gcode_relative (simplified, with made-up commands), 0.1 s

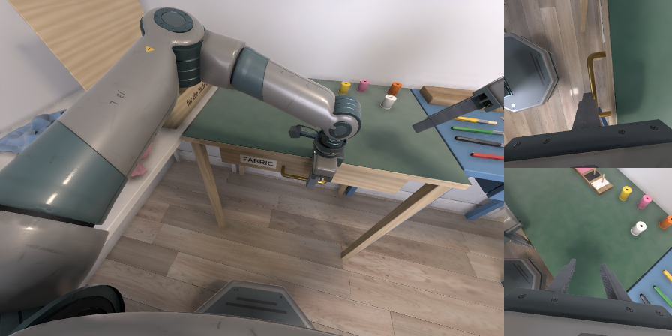R 591 -405 901, 37 29 -88, 62 -79 0, 60. L 490 -135 718, 8 -1 -100, 99 -12 8, 0. Base. Camera 129 7 1194, 65 8 -76, 12 -99 0

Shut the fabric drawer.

T2 G91 G1 X-3.0 Y0.6 Z1.5 A0.0 B0.0 C0.0 S0.3
